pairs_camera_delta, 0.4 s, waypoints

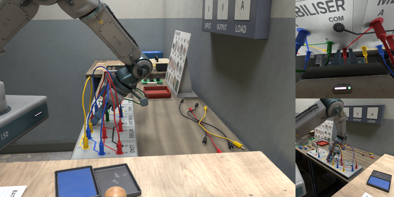R -168 66 946, -63 75 20, 3 28 -96, 26. Base. Camera 354, -1 -96 -26

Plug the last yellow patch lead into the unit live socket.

position x=+122 y=-75 z=-20 rotation rx=-1.2 ry=+12.4 rz=+0.5 | base forward=+0 left=+0 turn_left=+0.0
